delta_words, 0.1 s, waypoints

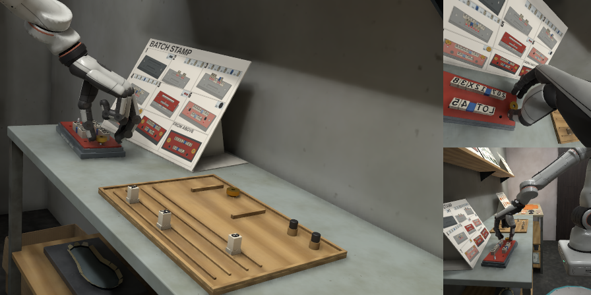R -237 331 1182, 2 100 2, 96 -3 26, 42, tips 19 32 178, 34 94 178, 9 95 178, -14 58 90, -30 55 83. Base. Camera 388, 3 27 96, 99 -12 0

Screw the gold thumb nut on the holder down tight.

R right 12 away 21 tipaway 1 tipleft 1 close 8t503509499i500500500m500500500r500500502l501500501 B500501500
